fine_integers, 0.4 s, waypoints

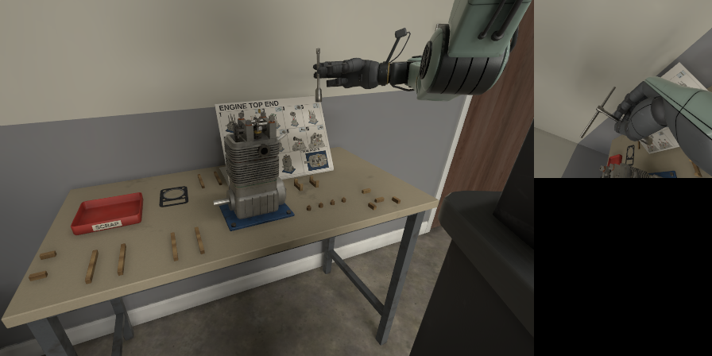R 647 130 1142, -32 95 -2, 94 32 -11, 3, tips 19 44 149, 31 65 150, 8 66 150, -13 52 67. Base. Camera -214 221 1218, 89 7 -45, 8 -100 -1
64656,13026,114181,-10460,-12966,-8685,274,1947,4357,14856,3084,6530,15019,762,6552,14998,-1332,5155,6726,0,0,0

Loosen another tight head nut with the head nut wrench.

58968,26677,114697,-9053,-13748,-4390,0,2214,5981,14337,2912,5744,14728,715,5822,14670,-1334,5158,6718,-4,-1,6
